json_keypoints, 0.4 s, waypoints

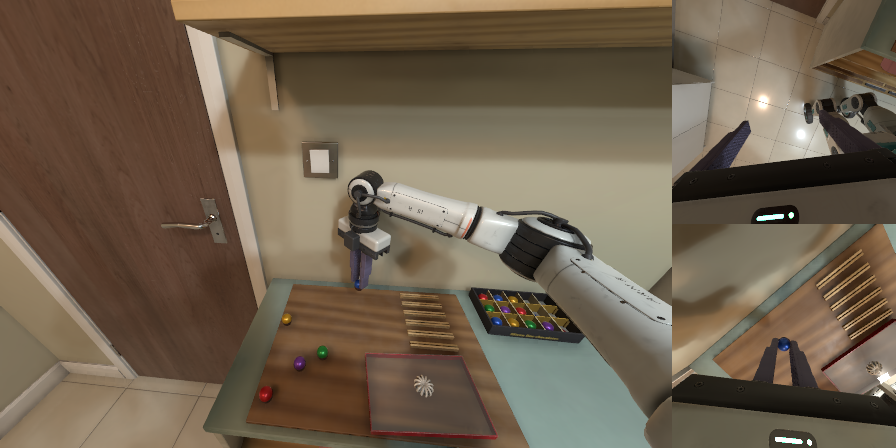R 545 -249 104, 1 0 -100, -95 -30 -1, 22. L 271 399 196, 0 0 -100, 0 -100 0, 128. Base. Head -21 30. Camera 155 -33 530, 81 -31 -50, -36 -93 0
{"right": {"points": [543.9, -249.0, 224.2, 564.5, -243.1, 104.3, 524.8, -255.5, 104.1]}, "left": {"points": [270.6, 399.5, 315.9, 270.7, 325.4, 196.0, 270.6, 473.4, 195.8]}, "base": [0.0, 0.0, 0.000], "head": [-0.367, 0.523]}

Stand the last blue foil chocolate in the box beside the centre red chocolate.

{"right": {"points": [480.5, -382.4, 223.5, 499.5, -376.6, 103.5, 461.2, -388.6, 103.6]}, "left": {"points": [270.5, 399.7, 315.8, 270.7, 325.6, 195.9, 270.5, 473.6, 195.8]}, "head": [-0.365, 0.523]}
